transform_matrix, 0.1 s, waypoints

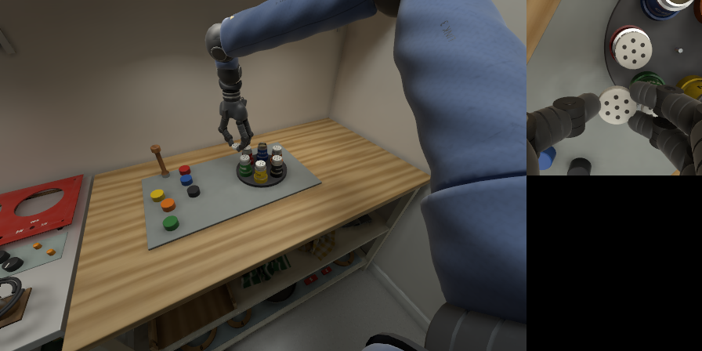R 854 -139 1003, 0 1 -100, -75 -66 0, 25, tips 0 -24 175, 15 23 177, -15 24 177. Base. Camera 139 -30 1434, 73 -23 -64, -30 -95 0
matrix: 0.665 -0.747 -0.005 0.854 -0.747 -0.665 0.009 -0.139 -0.010 -0.002 -1.000 1.003; gripper: 0.025; thumb: 0.000 -0.024 0.175; index: 0.015 0.023 0.177; middle: -0.015 0.024 0.177
base: 0.000 0.000 0.000

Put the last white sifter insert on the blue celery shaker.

matrix: 0.702 -0.712 -0.006 0.871 -0.712 -0.702 0.008 -0.218 -0.009 -0.001 -1.000 1.020; gripper: 0.011; thumb: 0.000 -0.004 0.167; index: 0.015 0.006 0.171; middle: -0.015 0.007 0.171
base: 0.000 0.000 0.001
